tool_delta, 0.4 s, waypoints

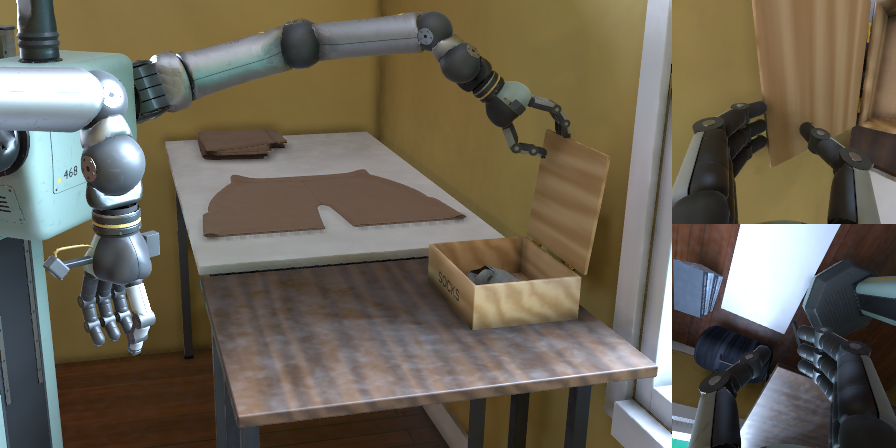R -278 502 1072, -2 100 2, -70 -3 71, 31, tips 0 -25 145, 23 24 147, 0 24 146, -23 24 146. L 414 378 1695, 77 64 1, -64 77 -2, 37, tips 0 27 145, 23 -28 147, 0 -27 147, -23 -27 146. Base. Camera 677, 0 31 95, 100 0 0

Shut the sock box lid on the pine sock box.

R500500500500500500501t500500500i500501500m500500500r500500500 L508526470499500500498t500500500i500503500m500502500r500502500 B500500500
